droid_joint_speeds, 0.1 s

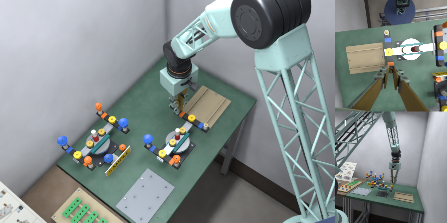R joints 18 34 112 0 34 -4, 696 -217 137, 0 0 -100, 25 97 0, 16. Torso joints 151. Base. Camera 240 432 1312, 34 -43 -84, -80 -60 -1

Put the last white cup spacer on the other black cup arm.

[0.00, 0.02, 0.00, 0.00, -0.02, 0.00, 0.95, 0.000, 0.000, 0.000, 0.00]
